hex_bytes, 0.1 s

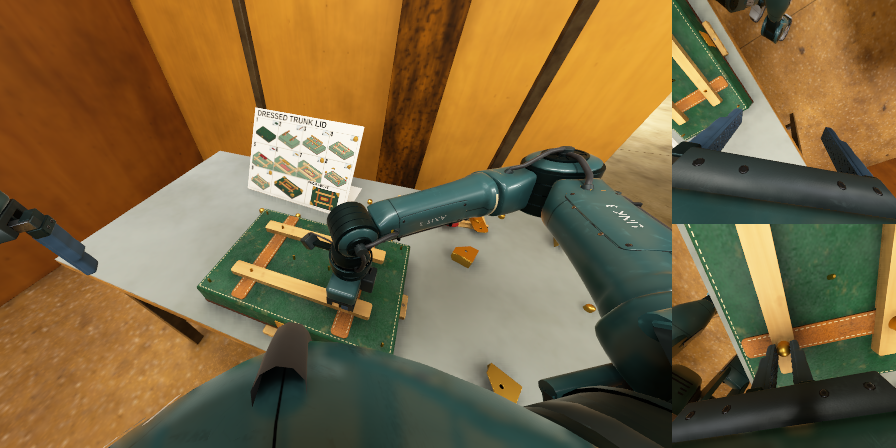R 26 436 217, 2 100 0, 34 0 94, 18. L -375 240 138, 0 100 1, -87 0 -49, 110. Base. Head -10 45. Camera 544, 0 71 71, 100 0 0

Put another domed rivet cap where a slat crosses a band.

80380180A800800800FFF800800800800800800000800800800800800
